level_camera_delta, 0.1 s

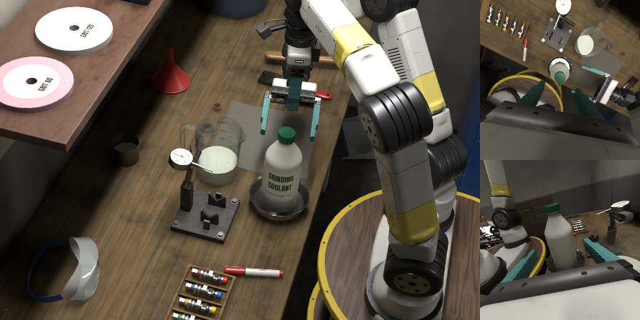R 193 1298 1465, -14 26 -95, -99 0 14, 110. L 179 1100 1371, 0 100 1, 4 -1 100, 70. Camera 1461, 4 69 72, 100 -6 0

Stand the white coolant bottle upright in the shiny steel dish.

R501495508500500500500 L500500500500500500500
